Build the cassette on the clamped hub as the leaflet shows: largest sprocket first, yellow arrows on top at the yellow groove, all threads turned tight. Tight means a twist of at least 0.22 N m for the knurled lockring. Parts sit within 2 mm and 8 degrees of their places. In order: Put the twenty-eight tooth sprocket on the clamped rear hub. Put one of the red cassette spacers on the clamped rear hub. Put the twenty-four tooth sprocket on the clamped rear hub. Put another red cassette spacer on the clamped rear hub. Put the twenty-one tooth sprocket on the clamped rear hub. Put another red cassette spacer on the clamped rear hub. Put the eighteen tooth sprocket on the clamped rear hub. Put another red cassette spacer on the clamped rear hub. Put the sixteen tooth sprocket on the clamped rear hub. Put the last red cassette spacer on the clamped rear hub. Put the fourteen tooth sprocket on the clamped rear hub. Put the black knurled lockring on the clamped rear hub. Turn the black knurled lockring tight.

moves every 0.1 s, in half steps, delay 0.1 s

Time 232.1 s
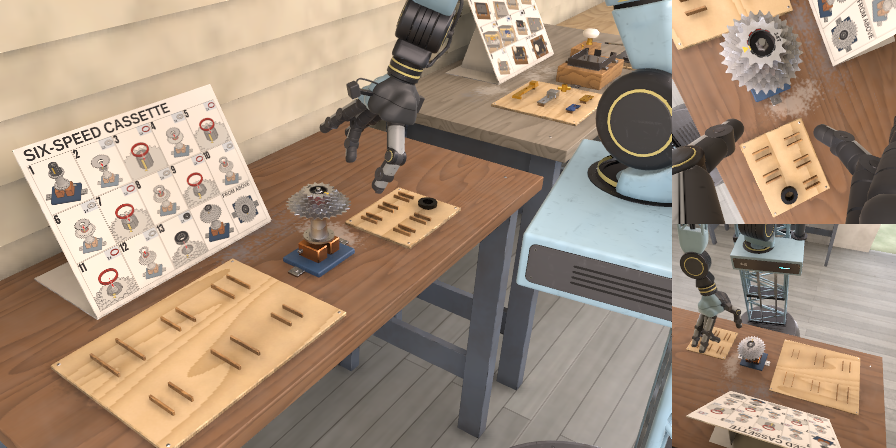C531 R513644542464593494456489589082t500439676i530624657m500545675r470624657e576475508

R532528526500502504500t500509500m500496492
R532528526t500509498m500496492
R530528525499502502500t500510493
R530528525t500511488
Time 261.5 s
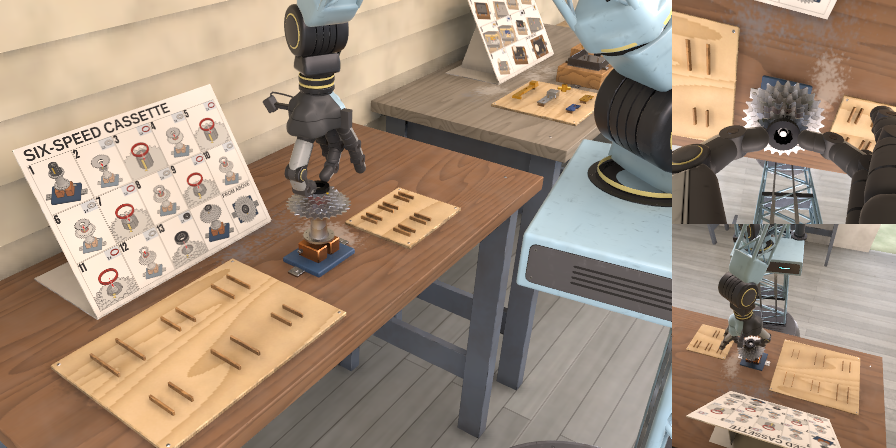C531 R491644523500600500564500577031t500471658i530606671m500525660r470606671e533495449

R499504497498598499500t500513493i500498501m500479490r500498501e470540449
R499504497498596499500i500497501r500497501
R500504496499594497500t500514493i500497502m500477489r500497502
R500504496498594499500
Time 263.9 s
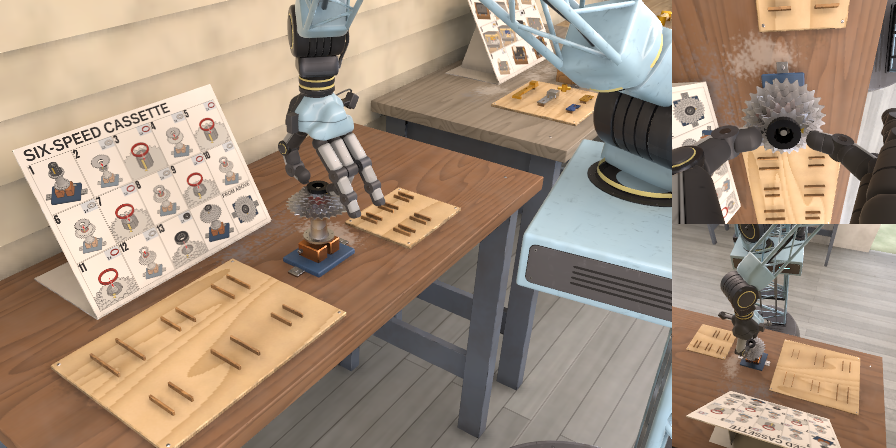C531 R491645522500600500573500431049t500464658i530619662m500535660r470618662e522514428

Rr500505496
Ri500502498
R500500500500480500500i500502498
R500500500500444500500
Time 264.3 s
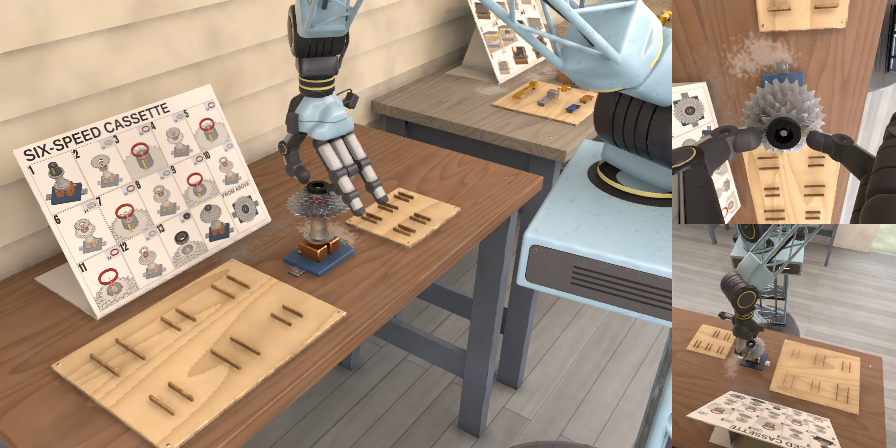C531 R491645522500600500573500432049t500463658i530622659m500535660r470625657e522514428

R501500503500416500500i500503497
R501498503500406500500e521458540
R499498502500406500500
R498498499500404500500i500504496
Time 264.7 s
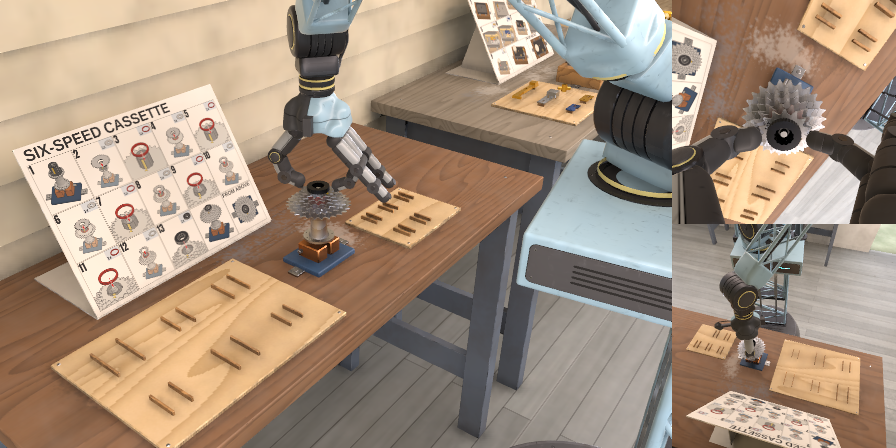C531 R491645522500600500599500485049t500463658i530622660m500535660r470625657e525507435

R499500502499402502500e524462544
R499500502499402502500
R498500499502402501500
R498498499502400501500
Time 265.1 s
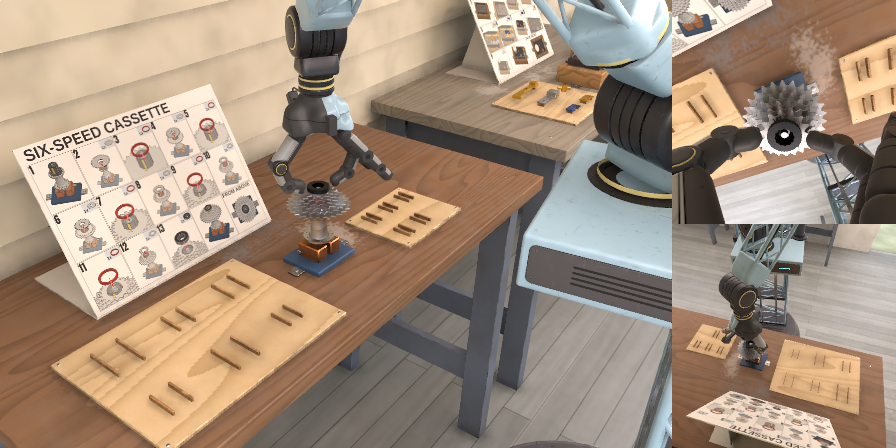C531 R491645522500600500579500561049t500463658i530622659m500535660r470625657e531497447

R500498500500400500500
R500498500500398500500e523470550
R500498500500398500500
R500498500499398502500
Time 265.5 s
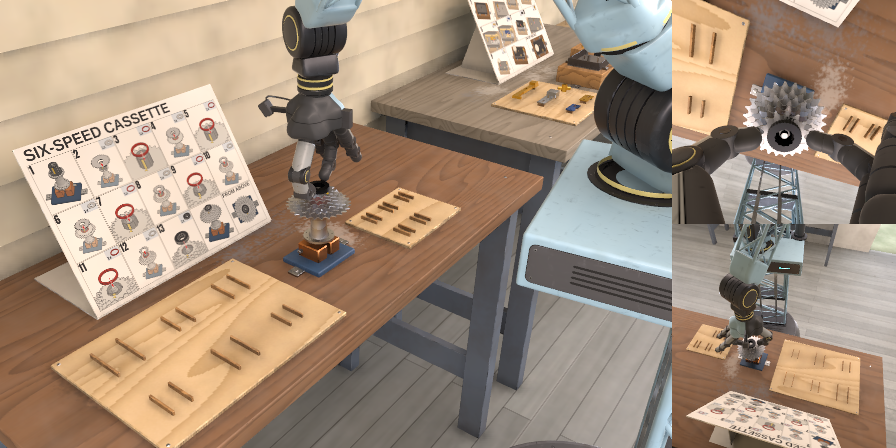C531 R491645522500600500517500598049t500463658i530622659m500535660r470625657e536491457

R500500500499398502500e522478548
R500500500500398500500
R499500497500396500500
R500498500500396500500
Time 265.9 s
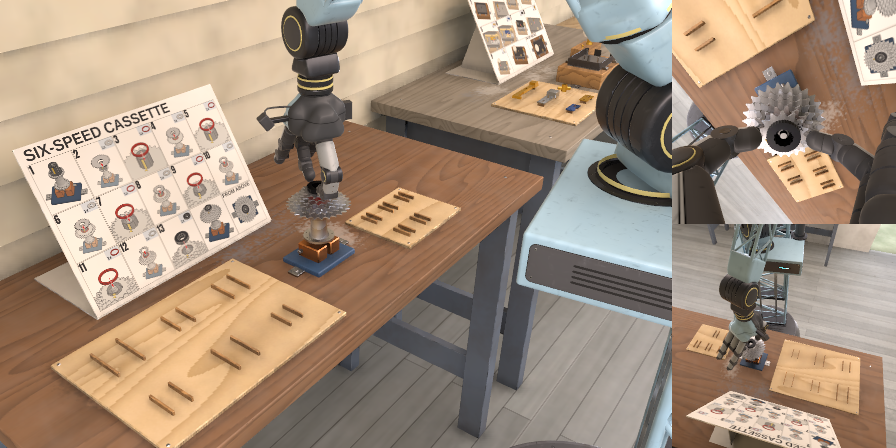C531 R490645522500600500454500589049t500463658i530622659m500535660r470625657e540487465

R502498501500398500500
R501498498500398500500
R501500498500398500500
R502500501500398500500e518492537
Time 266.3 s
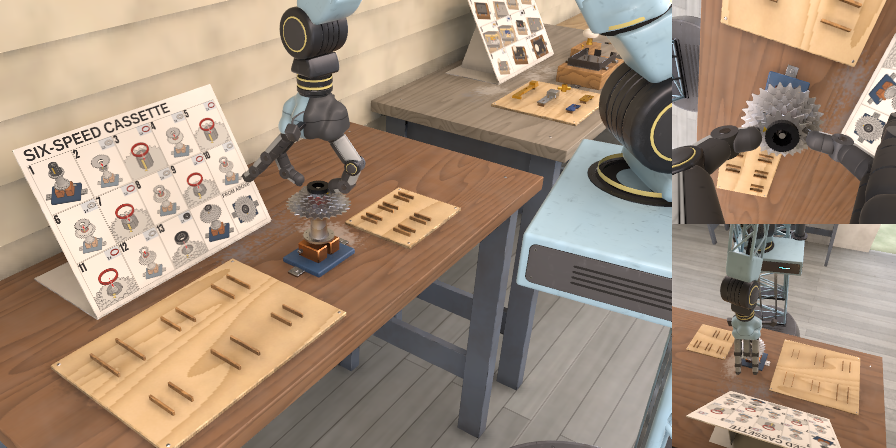C531 R490645522500600500403500524049t500463658i530622659m500535660r470625657e546483477

R502500501500398500500
R500498500500398500500
R502498501500398500500
R504500502500398500500e515496535
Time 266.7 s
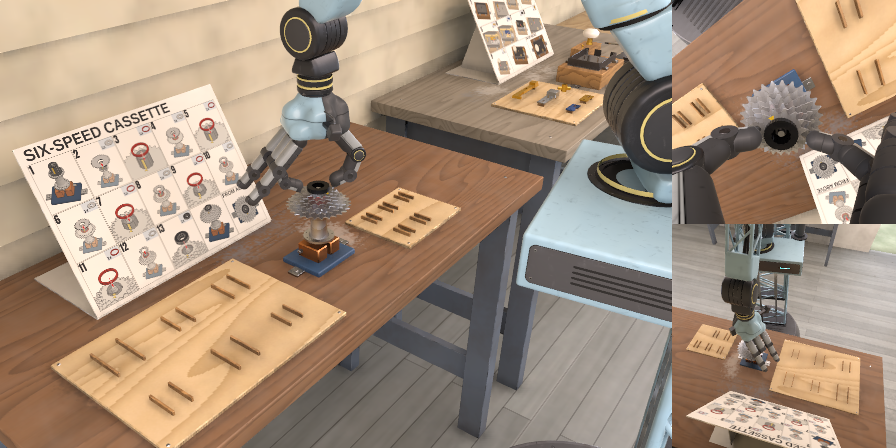C531 R491645522500600500413500451049t500463658i530622659m500535660r470625657e550482484

R502500501500398500500
R500500500500396500500
R501500503500396500500
R501500503500398500500
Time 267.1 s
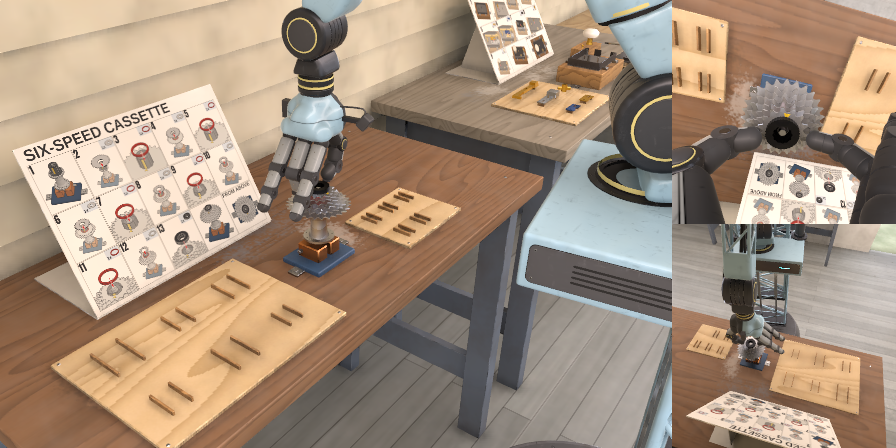C531 R491645522500600500461500408049t500463658i530622659m500535660r470625657e552481490

R502500501500420500500
R502500501500460500500
hold
hold
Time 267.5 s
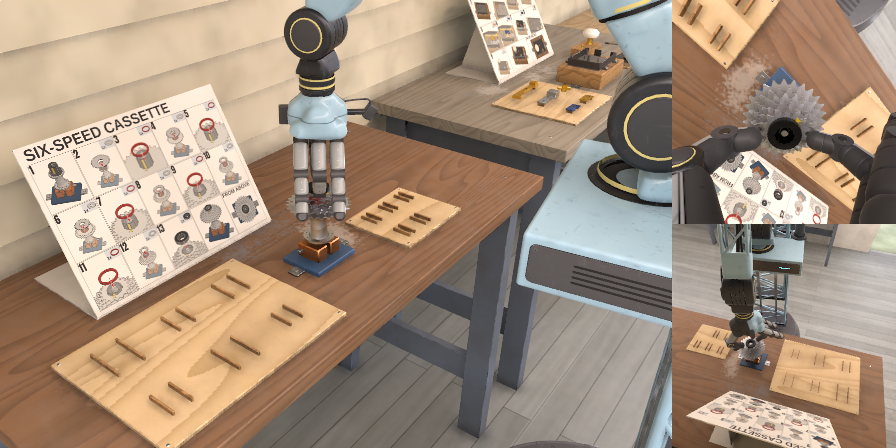C531 R491645522500600500507500400049t500463658i530622659m500535660r470625657e555481496

Rt500503500i500503497m500496500
Rt500504500m500494500
Rt500504500
Rt500503500i500503497m500495500
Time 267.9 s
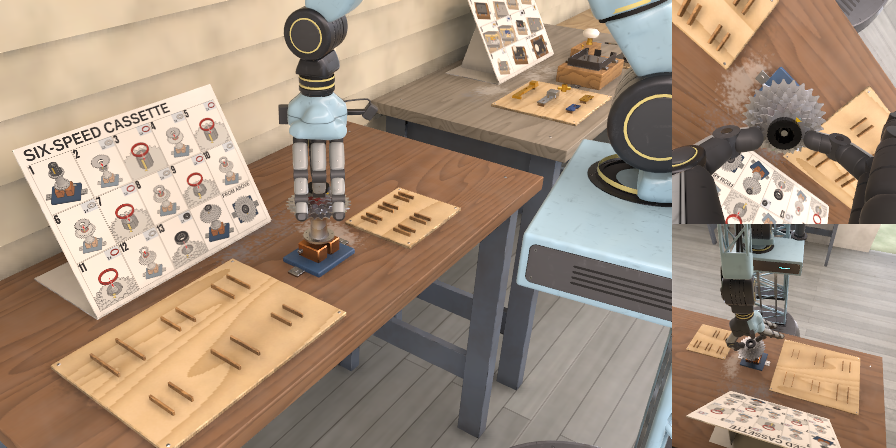C531 R491645522500600500506500400041t500466658i530621660m500530660r470625657e555481496

Rt500505500m500495500
Rt500505500m500495500
Rt500505500m500501500
R500500500m500501500
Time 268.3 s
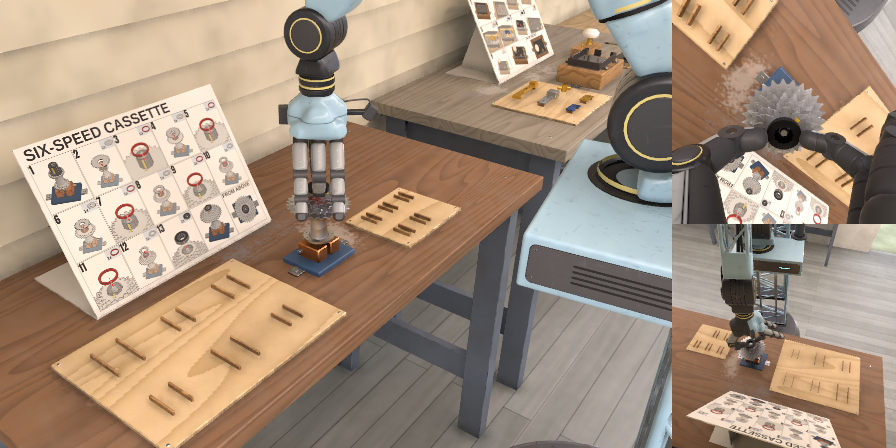C531 R491645522500600500506500400034t500471658i530621661m500528660r470625657e555481496

Rt500501499m500494498
Ri500502498r500498502
R501500498500522500500i500501499m500493498r500497503e493500486
R500500500500562500500t500502499i500501499
R498500499500592500500r500498502
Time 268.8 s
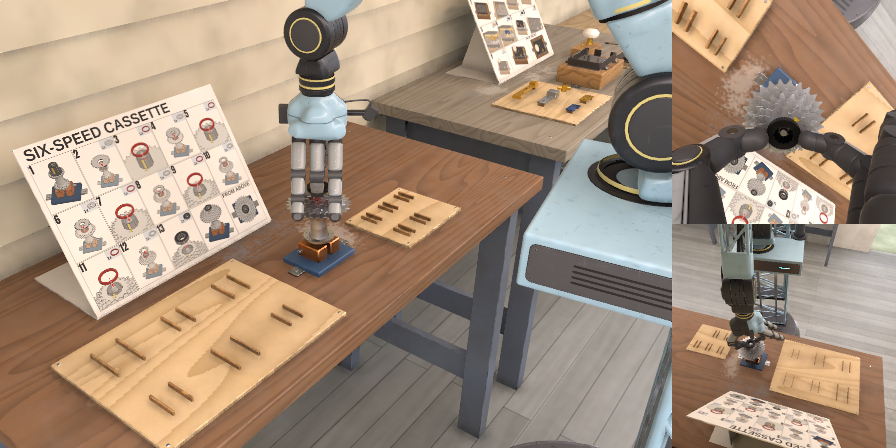C531 R491645522500600500486500401033t500470658i530619662m500526660r470622659e554481493

R498500499500604500500t500503499i500502498r500498501
R498500499500604500500t500504498i500502498
R498502499500604500500t500505498i500502498m500494498r500499501e481506460
R498502499499602502500i500502498m500493498
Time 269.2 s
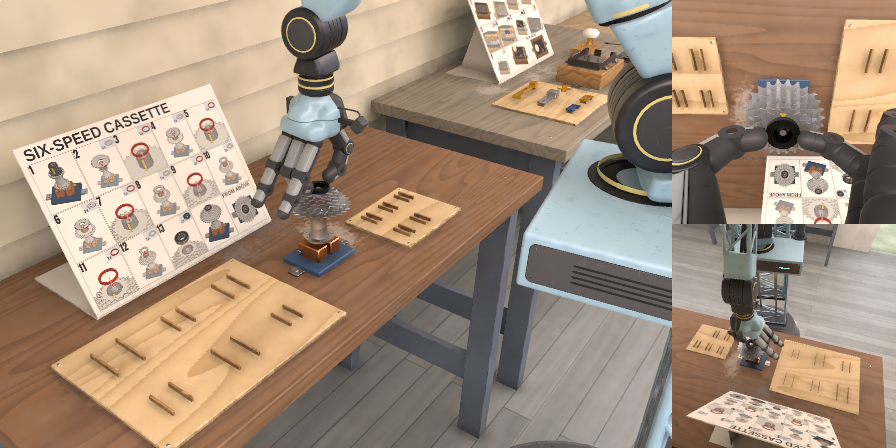C531 R491645522500600500429500430033t500470658i530617664m500525660r470617664e551481488

R498500499499602502500
R498502499500604500500t500507497i500503498m500492497r500501499e479508460
R498502499498604499500t500508497m500491496r500499501
R497502497500602500500
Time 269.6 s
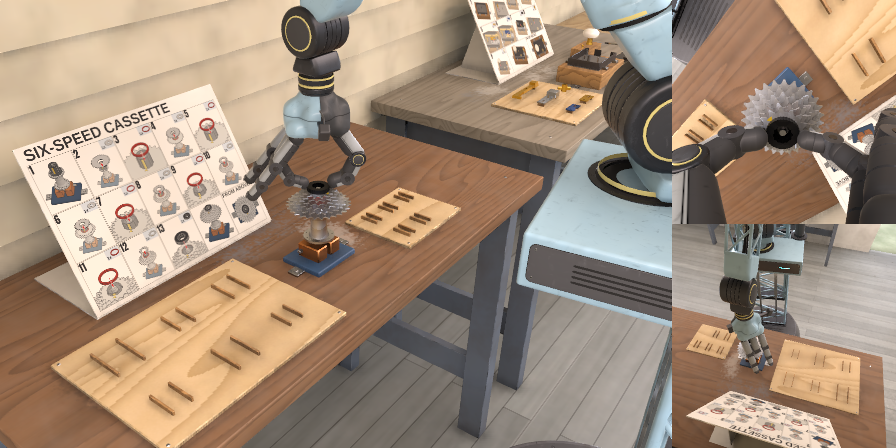C531 R491644522500600500400500498032t500470658i530616665m500525660r470619662e548482480

R497502497500602500500i500500499m500489496r500498501e479512455
R497502497500604500500t500509496i500499501m500488495
R497502497500604500500t500510496i500497502r500499501
R496502498500602500500i500495504m500487494r500495504e476518452
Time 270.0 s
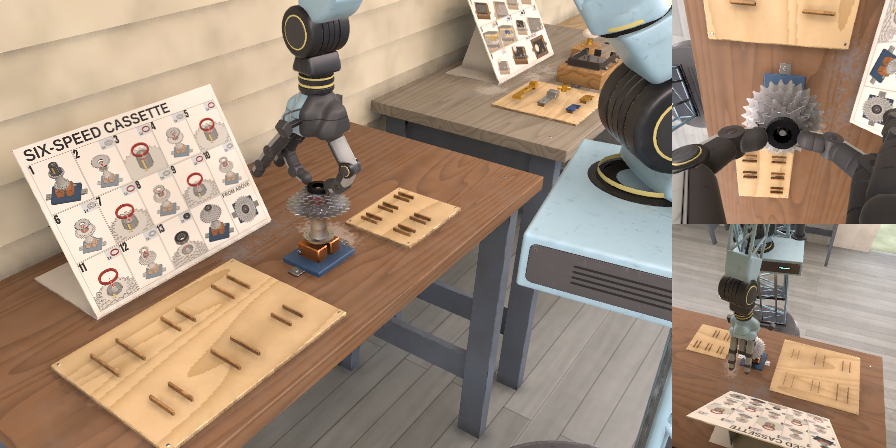C531 R491644522500600500433500574032t500470658i530618663m500525660r470617664e543485470

R496502498500602500500t500511495i500498501m500486494
R496502498501604498500m500485494r500498501
R496502498500604500500t500511495i500504497m500484493r500500499
R496504498500602500500t500512494r500499500e471528447
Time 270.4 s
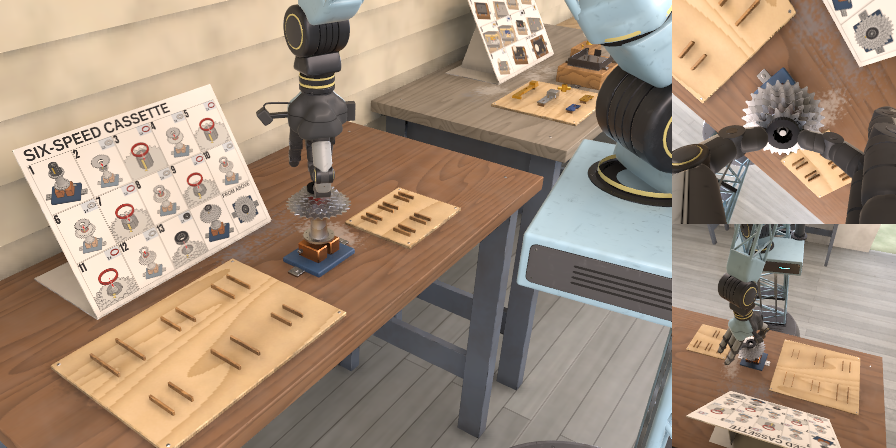C531 R491644523500600500492500600032t500470658i530610669m500525660r470612667e539488462

R496504498498602499500i500504497m500482492r500495503
R496504498499602497500t500513494r500493504
R496504498501602498500i500502498m500481491r500494504
R496504498500600500500e471538447
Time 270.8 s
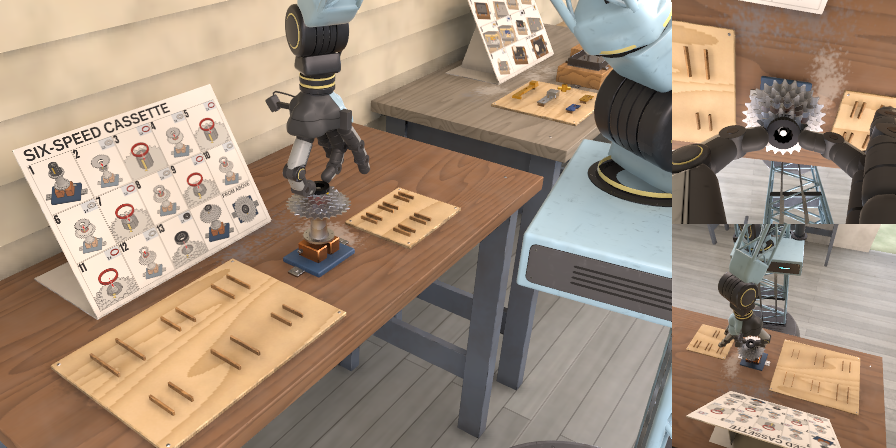C531 R491644522500600500569500573032t500471659i530610669m500526660r470606670e533495449

R496504498500600500500t500513493i500502498m500479490r500497502
R498504499498598499500
R498504499498590499500t500514492i500504497m500477489r500497502
R498504499500556500500
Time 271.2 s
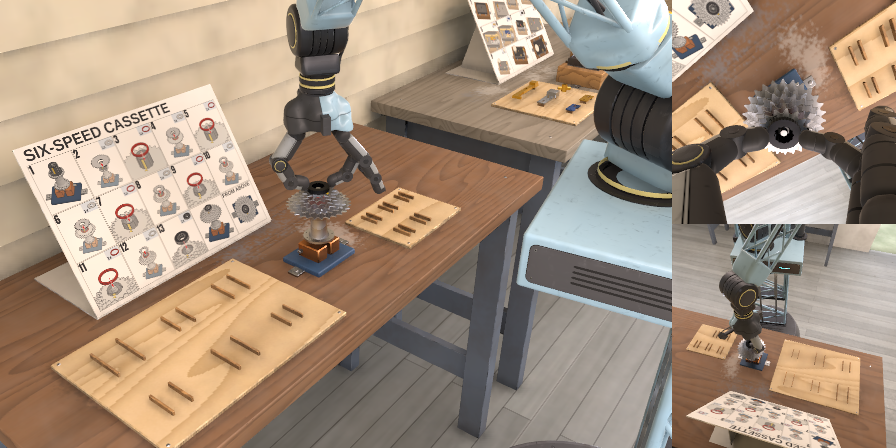C531 R491644522500600500598500519032t500471659i530607671m500527660r470604672e529501441

Rt500515492i500504497m500475488r500497502
R498504499500502500500
hold
R498504499500506500500t500516491i500504498m500473487r500498500e494508495
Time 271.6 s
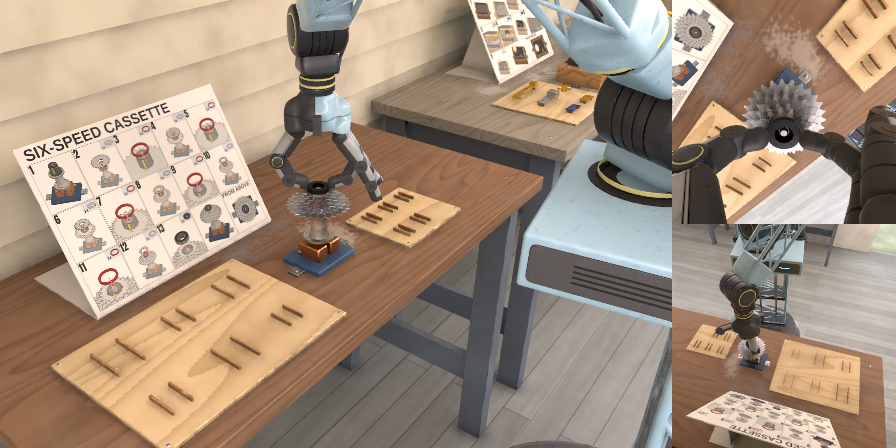C531 R491644522500600500600500502032t500471659i530606671m500527660r470601674e527503438

R498504499500532500500e486520483
R498504499498558499500t500517490i500503498m500472485r500497501
R499504497498570499500i500499500m500471485r500497502
R499504497500572500500i500497502r500497502e482536468
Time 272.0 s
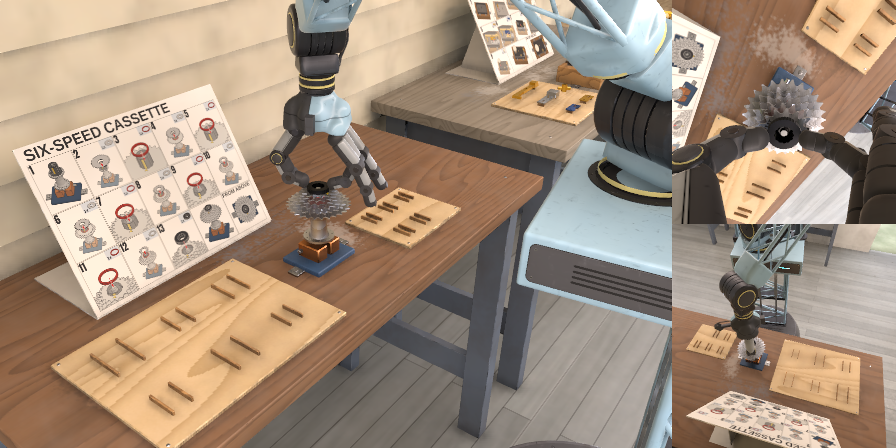C531 R491644522500600500597500475032t500472659i530610669m500527660r470598674e525506435

R499504497500574500500
R499504497500568500500i500496502r500498501
R500504500500542500500t500518490i500498501
Ri500498501
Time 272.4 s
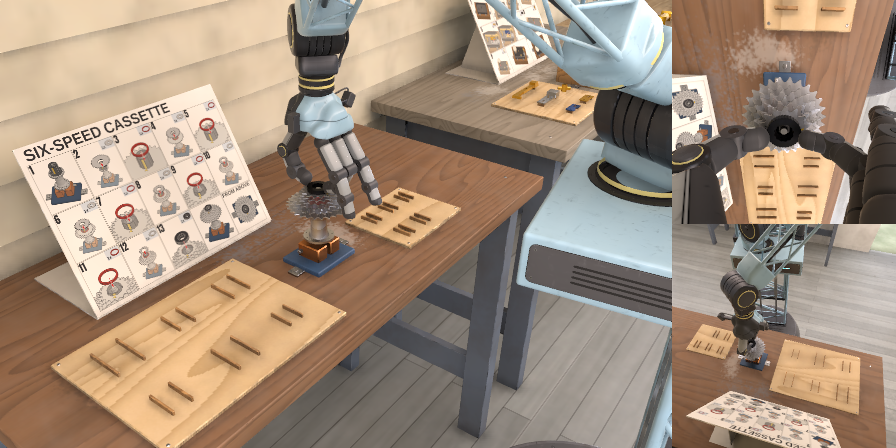C531 R491644522500600500575501434031t500472659i530605672m500526660r470596676e522513429

Ri500497502
R502504501501502498500
hold
Ri500500499r500499500
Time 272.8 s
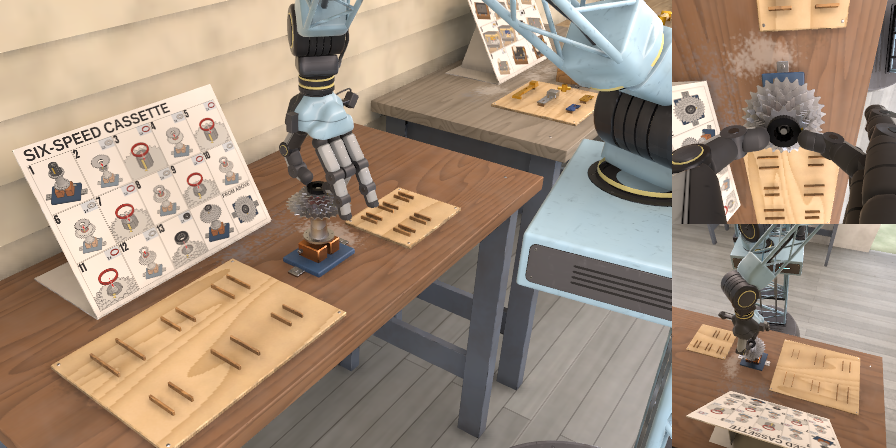C531 R491644522500600501573501432031t500472659i530602674m500526660r470595676e522514428

R502504501498504499500
R502504501498518499500i500499500
R502504501500532500500i500495502e490520489
R502504501500540500500
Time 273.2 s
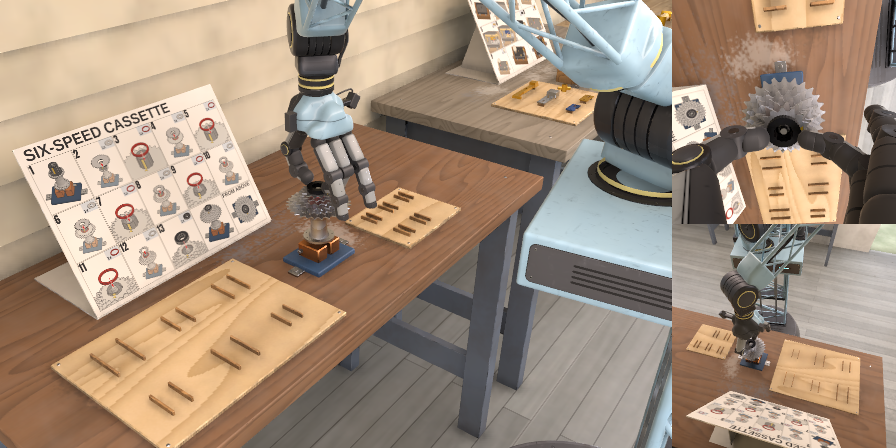C531 R491644522500600500567500426031t500472659i530601673m500526660r470594676e522514428

R502504501501540498500i500495502
R502504501499540497500
R503504499498538499500
R504504500500526500500
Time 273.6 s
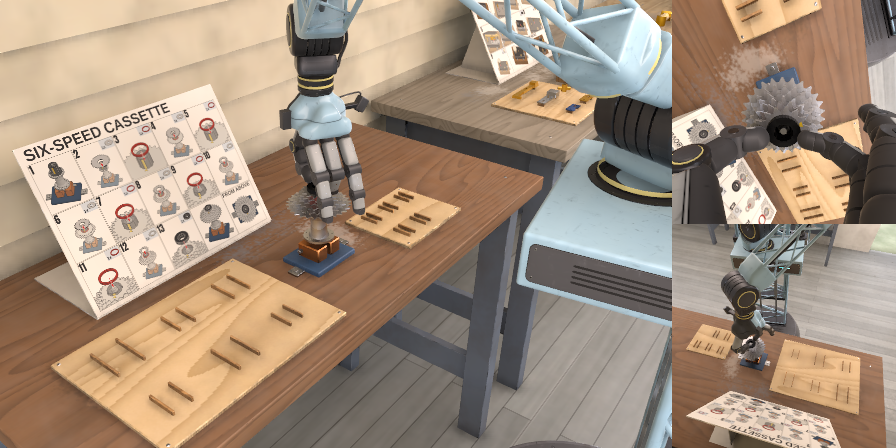C531 R491644522500600500546500411031t500472659i530596676m500525660r470594676e520518425

hold
hold
Rt500513493m500480491
R504504500498504499500t500504498m500494498
Rt500499500m500500501
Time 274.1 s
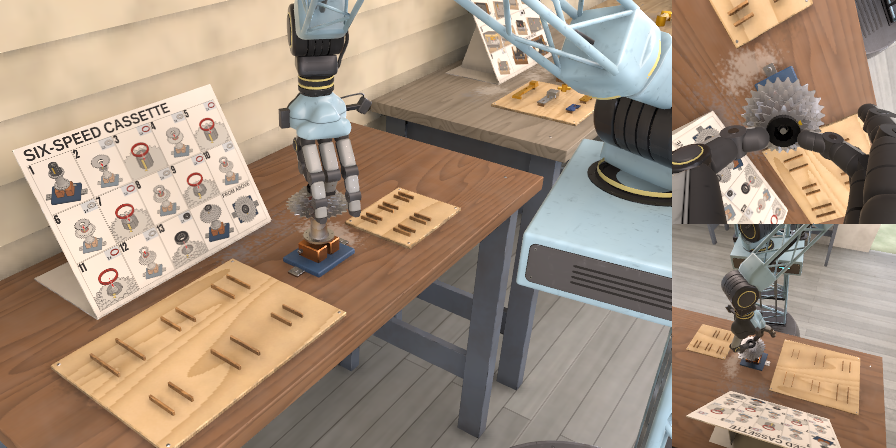C531 R491644522500600501540501408031t500471659i530595676m500525660r470594676e520519424

Rm500501500
Rt500499500m500502500
Rt500499500
R502502501t500496500m500504500
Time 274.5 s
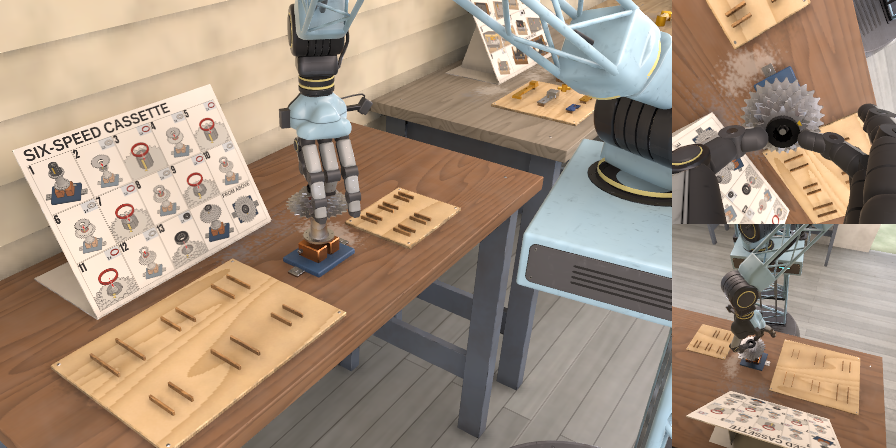C531 R491644522500600500538500408033t500470659i530595676m500526660r470594676e519519424

Rt500492500i500511494m500507500r500511494
Rt500491500i500517491m500508500r500517491
Rt500495500i500517490m500505500r500517491
Rt500499499i500515490r500515490
